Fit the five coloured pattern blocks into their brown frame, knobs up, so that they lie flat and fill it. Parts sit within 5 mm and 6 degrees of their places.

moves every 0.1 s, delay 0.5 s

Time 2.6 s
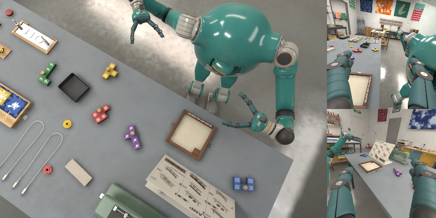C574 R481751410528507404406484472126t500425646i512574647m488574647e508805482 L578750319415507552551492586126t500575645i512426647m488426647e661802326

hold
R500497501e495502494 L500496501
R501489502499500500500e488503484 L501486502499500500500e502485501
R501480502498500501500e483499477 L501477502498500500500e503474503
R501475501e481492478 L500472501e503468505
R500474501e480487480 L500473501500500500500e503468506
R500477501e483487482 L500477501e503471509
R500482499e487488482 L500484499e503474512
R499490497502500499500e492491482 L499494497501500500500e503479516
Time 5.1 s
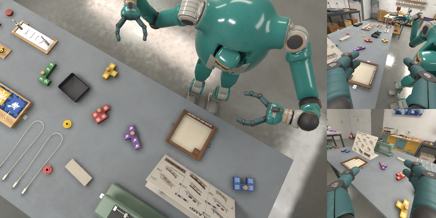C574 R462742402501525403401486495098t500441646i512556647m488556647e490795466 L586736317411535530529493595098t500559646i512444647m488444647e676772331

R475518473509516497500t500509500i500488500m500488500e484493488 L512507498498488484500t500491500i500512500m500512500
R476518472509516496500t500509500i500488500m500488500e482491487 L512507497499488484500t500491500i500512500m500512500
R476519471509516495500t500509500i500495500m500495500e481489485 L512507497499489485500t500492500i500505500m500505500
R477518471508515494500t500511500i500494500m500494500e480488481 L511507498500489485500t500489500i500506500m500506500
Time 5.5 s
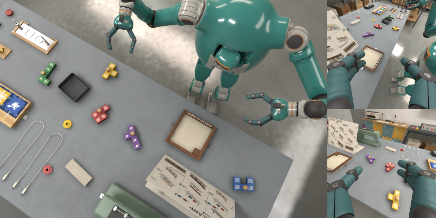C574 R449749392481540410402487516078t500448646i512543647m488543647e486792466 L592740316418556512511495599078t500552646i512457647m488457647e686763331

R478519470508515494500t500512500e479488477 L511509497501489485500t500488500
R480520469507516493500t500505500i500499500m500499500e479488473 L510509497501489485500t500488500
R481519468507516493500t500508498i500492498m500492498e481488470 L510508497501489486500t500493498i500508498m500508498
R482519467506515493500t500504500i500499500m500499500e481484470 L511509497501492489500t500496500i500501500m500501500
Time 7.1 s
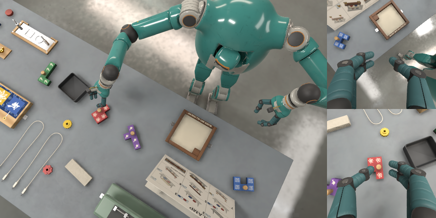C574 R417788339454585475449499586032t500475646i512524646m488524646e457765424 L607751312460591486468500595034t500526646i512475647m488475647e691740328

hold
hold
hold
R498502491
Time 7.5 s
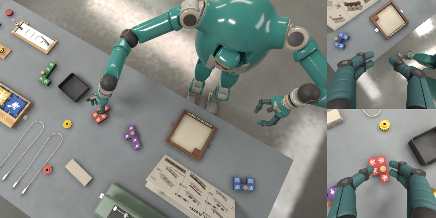C574 R416795335456588479456499590033t500474646i512525646m488525646e458765417 L606751312460591486468500595034t500526646i512475647m488475647e691740328

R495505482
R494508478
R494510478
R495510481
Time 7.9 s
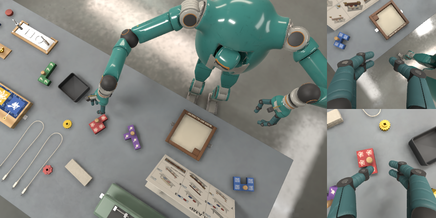C574 R416795335456588479456500590033t500474646i512525646m488525646e458765417 L606751312460591486468500595034t500526646i512475647m488475647e691740328

R496509486
R499505493
R500502498
hold
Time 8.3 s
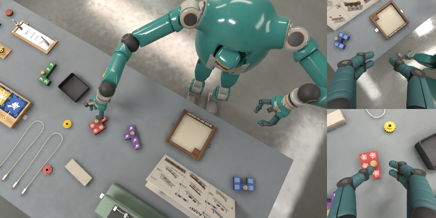C574 R414797327457588479456500590033t500474646i512525646m488525646e459764410 L607751312460591486468500595034t500526646i512475647m488475647e691740328

hold
R500500497
R500501495
R500501496
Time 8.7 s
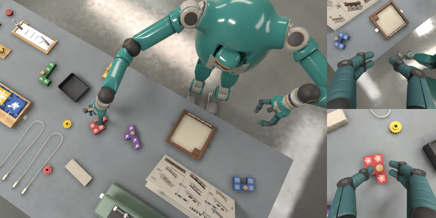C574 R413800322457588479456500590033t500474646i512525646m488525646e461764404 L606751312460591486468500595034t500526646i512475647m488475647e691740328

hold
hold
R501500500499500500500
hold
hold
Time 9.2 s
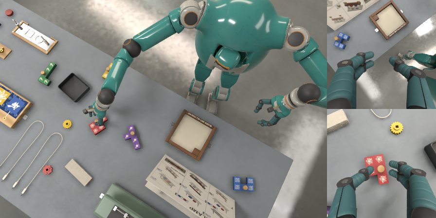C574 R413801321456588479456500590033t500474646i512525646m488525646e461764403 L607751312460591486468500595034t500526646i512475647m488475647e691740328

R499511500
R499523500
R500525500e501504502
R500518500e500501502
R500509500e500501501
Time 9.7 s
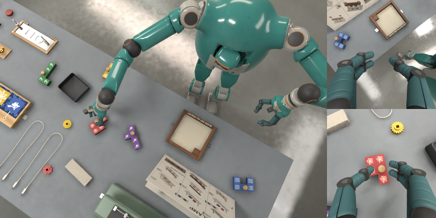C574 R413801320456587478456500590033t500474646i512525646m488525646e461764403 L607751312460591486468500595034t500526646i512475647m488475647e691740328

hold
hold
hold
Rt500505500i500496500m500496500
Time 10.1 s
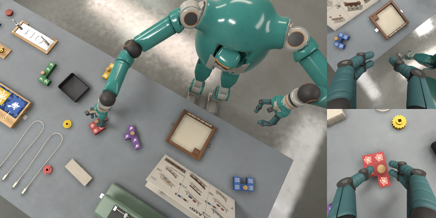C574 R413808320457588479456500590033t500474646i512525646m488525646e462766404 L606751312460591486468500595034t500526646i512475647m488475647e691740328

hold
Rt500506500i500495500m500495500
Rt500506500i500495500m500495500
Rt500506500i500496500m500496500
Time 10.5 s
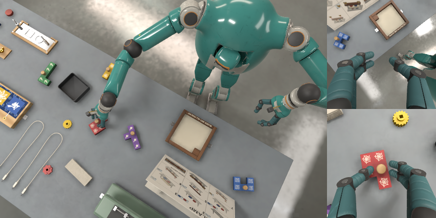C574 R413811320456587478456500590033t500474646i512525646m488525646e462767404 L606751312460591486468500595034t500526646i512475647m488475647e691740328

Rt500506500i500495500m500495500
Rt500506500i500495500m500495500
Rt500501499m500499500
Rt500506498i500497499m500496499
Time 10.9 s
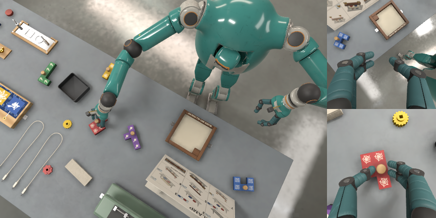C574 R413811320456587478456500590025t500479646i512521646m488521646e462767404 L606751312460591486468500595034t500526646i512475647m488475647e691740328

Rt500517492i500488495m500488495
Rt500528485i500481491m500480491
Rt500530483i500478490m500477490
R500498500i500478490m500477490
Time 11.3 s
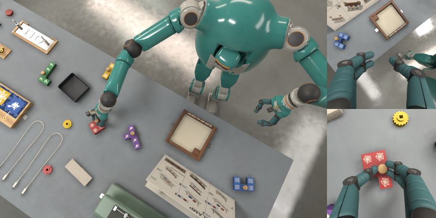C574 R413811320456587478456500590015t500484646i512516647m488517647e462767404 L607751312460591486468500595034t500526646i512475647m488475647e691740328

R500486500t500528484
R501471500500499500500
R505463499500495500500
R510464498500491500500
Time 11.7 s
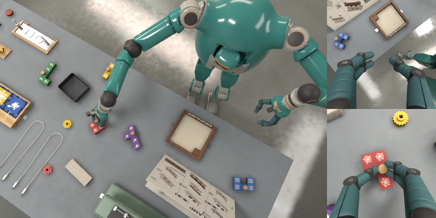C574 R413811320456587478456500590011t500487645i512515646m488516646e462767404 L606751312460591486468500595034t500526646i512475647m488475647e691740328

R520470495500486500500
R528477493500483500500e497497507
R533485493501481500500
R536491492501481500500
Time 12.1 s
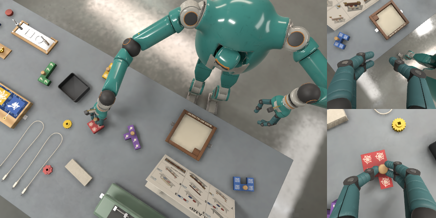C574 R413802320457587478455500589011t500487645i512515646m488516646e461764404 L606751312460591486468500595034t500526646i512475647m488475647e691740328

R537494491500481500500
R537496491500481500500
R536498491500481499500e501505501
R536499491500482499500e502506499
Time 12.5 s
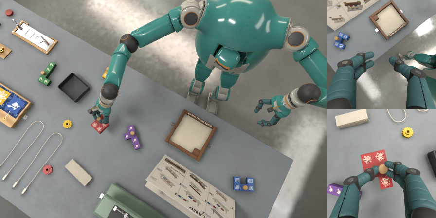C574 R421791318461587470439500579011t500487645i512515646m488516646e458760407 L606751312460591486468500595034t500526646i512475647m488475647e691740328

R537499491500482500500e502505497
R538499491500481500500e503503496
R537500491500481499500e503504495
R536500490500481499500
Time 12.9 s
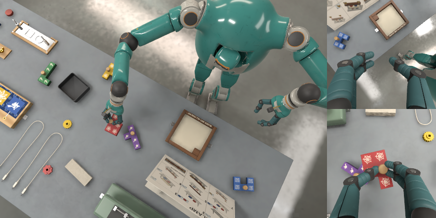C574 R440788314473587460417499555011t500487645i512515646m488516646e458760409 L606751312460591486468500595034t500526646i512475647m488475647e691740328

R537503491500481500500
R536500491500482500500
R536501491500482500500
R537501490500481500500
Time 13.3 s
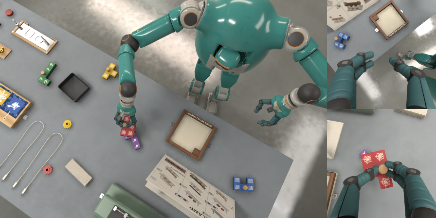C574 R457788310485587454404500529011t500487645i512515646m488516646e459762408 L607751312460591486468500595034t500526646i512475647m488475647e691740328

R537502490500481499500e509506485
R536502491500482499500
R536503491500481500500
R536503490500481500500
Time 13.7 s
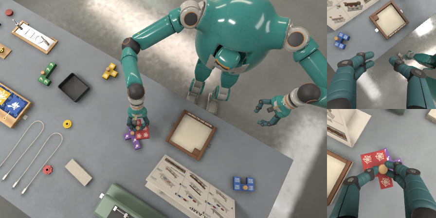C574 R473788306499588452400499501011t500487645i512515646m488516646e460763404 L606751312460591486468500595034t500526646i512475647m488475647e691740328

R536504490500482500500
R537505490500482500500
R536506490500481499500t500527485i500477489m500476489
R535508491500481499500e516506481
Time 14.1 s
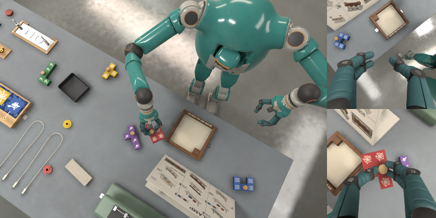C574 R490789302513588453404500473011t500487645i512515646m488516646e464765398 L606751312460591486468500595034t500526646i512475647m488475647e691740328

R533512491500482500500
R531515492500483500500
R523518494500488500500
R513518496500493500500
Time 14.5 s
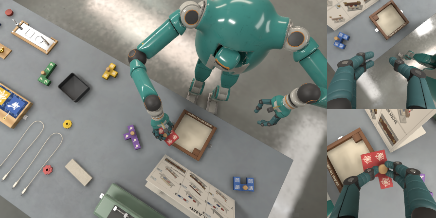C574 R506791298526588459416500446011t500487645i512515646m488516646e468766390 L606751312460591486468500595034t500526646i512475647m488475647e691740328

R506511499
hold
hold
R499500500
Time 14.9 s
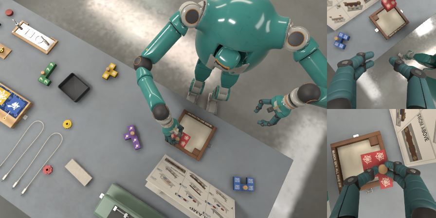C574 R520796295535588467431500427011t500487645i512515646m488516646e475768382 L607751312460591486468500595034t500526646i512475647m488475647e691740328

R500501500
R502506501500501502500
R504512503500502503500
R503513503
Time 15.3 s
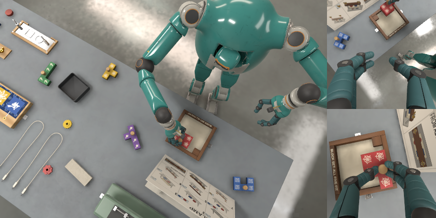C574 R524801295537588469436500423011t500487645i512515646m488516646e478770381 L606751312460591486468500595034t500526646i512475647m488475647e691740328

R501510501
R500508500
R499506500
R498503499
R496502498
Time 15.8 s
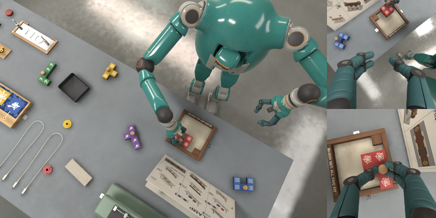C574 R524804295534588469435499424011t500487645i512515646m488516646e478771381 L606751312460591486468500595034t500526646i512475647m488475647e691740328

hold
R498501500
hold
hold
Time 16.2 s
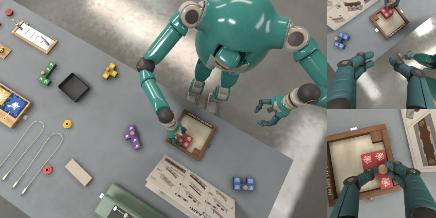C574 R524808295534589468434498425011t500487645i512515646m488516646e478773382 L606751312460591486468500595034t500526646i512475647m488475647e691740328

Rt500521490i500482492m500482492
Rt500507497i500494498m500494498
Rt500499500i500501500m500501500
R500501500t500498500i500502500m500502500
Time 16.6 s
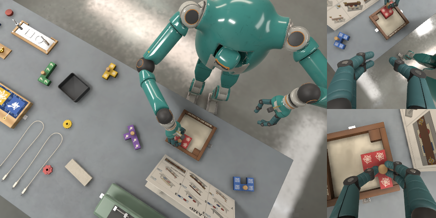C574 R523808295534588468434498424011t500487645i512515646m488516646e478773382 L607751312460591486468500595034t500526646i512475647m488475647e691740328

Rt500497500i500503500m500503500
Rt500497500i500504500m500504500
Rt500492500i500507500m500507500
Rm500504500
Ri500503500
hold
R500498500
R500489500
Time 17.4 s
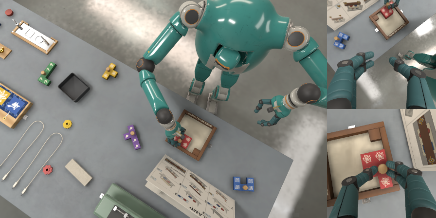C574 R523809295534589468434498425019t500483645i512518646m488519646e478773383 L606751312460591486468500595034t500526646i512475647m488475647e691740328

R500478500
R500472500e498491494
R500472500
R500475500
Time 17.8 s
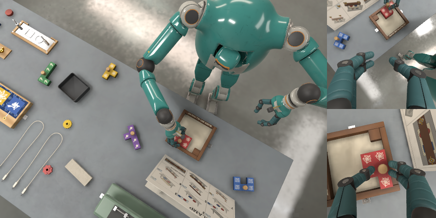C574 R523809295534588468434498425030t500476645i512523646m488523646e478773383 L606751312460591486468500595034t500526646i512475647m488475647e691740328

R500480500
R500489500
hold
hold
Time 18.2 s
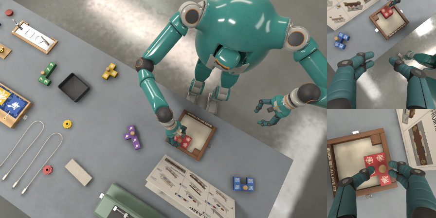C574 R523802295534588468434498425030t500476645i512523646m488523646e477770381 L606751312460591486468500595034t500526646i512475647m488475647e691740328

hold
B502502504
B509508516
B518516533
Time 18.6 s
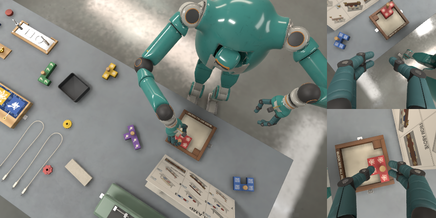C574 R523792295534589468434498425030t500476645i512523646m488523646e476766379 L607751312460591486468500595034t500526646i512475647m488475647e691740328

B526524549
B532529560
B535532565
B535532564
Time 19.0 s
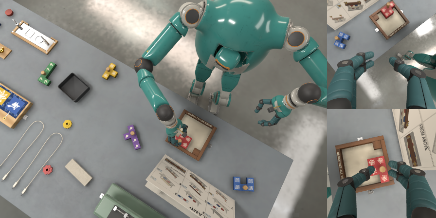C574 R524792294535588469435498424030t500476645i512523646m488523646e477766378 L608751312460591486467501595034t500526646i512475647m488475647e692740328

B532530559
B526524549
B518517536
R498499502 B509508518
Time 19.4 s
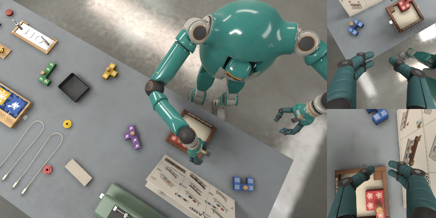C574 R553792270539588475448498415030t500476645i512523646m488523646e490766350 L633751301463591480453500588034t500526646i512475647m488475647e710740330

hold
hold
hold
hold
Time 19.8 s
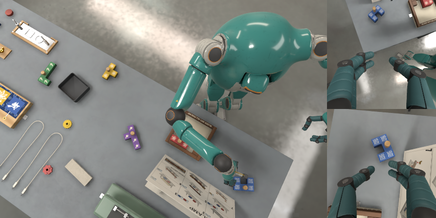C574 R588792249542589482463499407030t500476645i512523646m488523646e514766316 L662751293467591474439500579034t500526646i512475647m488475647e734740336

hold
hold
hold
R502500502500507500500
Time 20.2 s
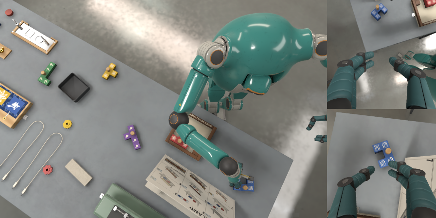C574 R591792249543588482465498407030t500476645i512523646m488523646e519766311 L663751294467591473437500578034t500526646i512475647m488475647e738740338

R505500503500514500500
R507500504501516500500
R507500505501518500500
R507500505500519501500
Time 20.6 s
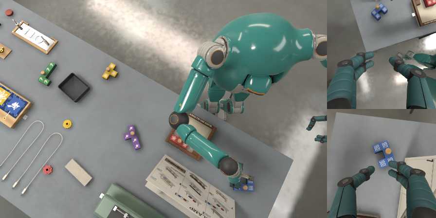C574 R591792248543589482465498406030t500476645i512523646m488523646e518766311 L664751293467591473437500578034t500526646i512475647m488475647e737740338

R507500504500518501500
R508499504501518500500
R508500504501519500500e512507498
R507500504500519500500e514507497
